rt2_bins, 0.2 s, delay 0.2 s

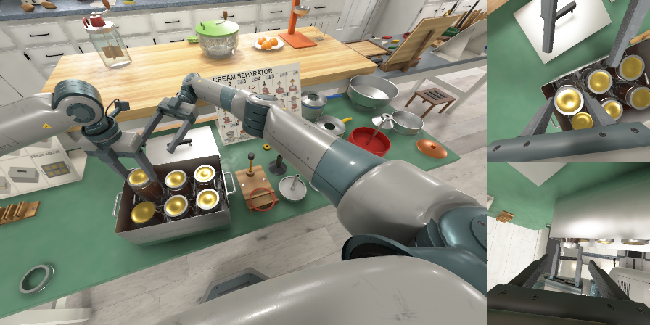R 605 112 218, -72 64 -26, -66 -75 0, 100. L 526 181 177, 0 0 -100, -37 -93 0, 73. Base. Camera 129 -22 651, 58 -20 -79, -32 -95 0

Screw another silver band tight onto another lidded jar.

0 128 128 128 128 128 128 55 128 128 120 128 128 128 129 128 128 128
